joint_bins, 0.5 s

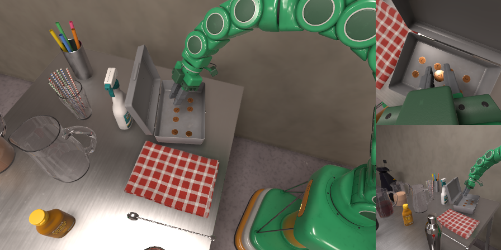R joints -4 11 9 20 11 19 -73, 734 57 1015, 19 40 -90, 87 -49 -3, 23. Camera 462 474 1647, 24 -47 -85, -86 -52 4

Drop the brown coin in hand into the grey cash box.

121 130 146 131 119 125 81 51
